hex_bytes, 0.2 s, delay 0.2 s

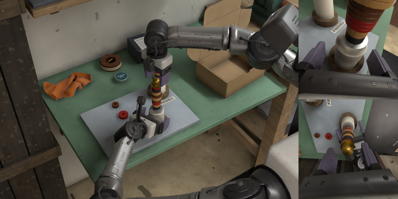R 14 937 1082, 0 100 0, 73 0 -69, 55. L 5 1127 1072, 52 34 78, 83 0 -55, 94. Base. Camera 1989, -1 69 72, 100 1 0

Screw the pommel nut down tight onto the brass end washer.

8599206A48008008006937D57FB626800800800000800800800
